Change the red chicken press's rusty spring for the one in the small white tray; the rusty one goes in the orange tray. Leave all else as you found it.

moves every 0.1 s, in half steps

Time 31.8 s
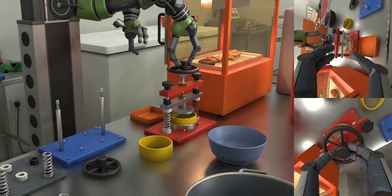C517 R531561552500600500405500469023t500479645i512520646m488519646e432514570 L493555602528550418460584538040t500529645i512472646m488472646e430503708

Rt500524489i500481493m500480492
Rt500524489i500481492m500479491
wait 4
R496496501
hold
hold
R496488501t500529486i500477490m500475489
R496480501t500532483i500474488m500472487
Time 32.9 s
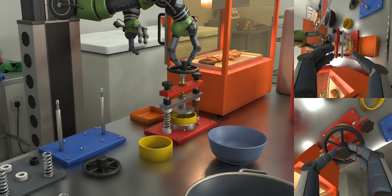C517 R531561552500600500405500469022t500480644i512519646m488518646e432514570 L493555602528550418460584538040t500529645i512472646m488472646e430503708

R496472501t500533482i500473488m500471487
R496462501
R496464501t500531484i500475489m500473488
R496468501t500525488i500479491m500477490
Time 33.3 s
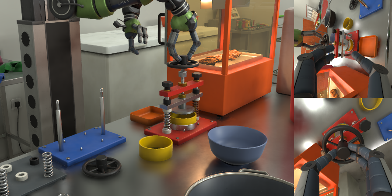C517 R531556552500600500405500469021t500480644i512519646m488518646e432514570 L493555603528550418460584538040t500529645i512472646m488472646e430503708

R496466500t500527488i500478491m500476490
R488462499t500530485i500475489m500473488
R464464498t500533482i500473488m500471486
R438476498
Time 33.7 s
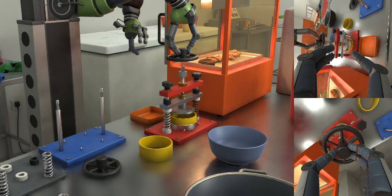C517 R529550552500600500405500469021t500480644i512519646m488518646e432514570 L493555602528550418460584538040t500529645i512472646m488472646e430503708

R409502501
R393526503
R386552506
R392570507
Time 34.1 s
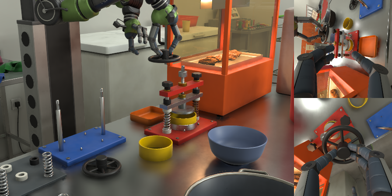C517 R513553552500600500405500469021t500480644i512519646m488518646e417520573 L493555603528550418460584538040t500529645i512472646m488472646e430503708

R402584510
R412592509
R420600508
R429606507
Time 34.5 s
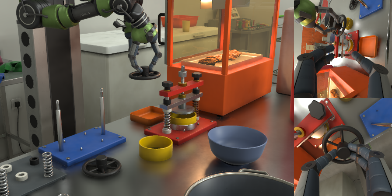C517 R499566553500600500405500469021t500480644i512519646m488518646e400523579 L493555602528550418460584538040t500529645i512472646m488472646e430503708

R437612504
R441614501
R450618498
R456620495
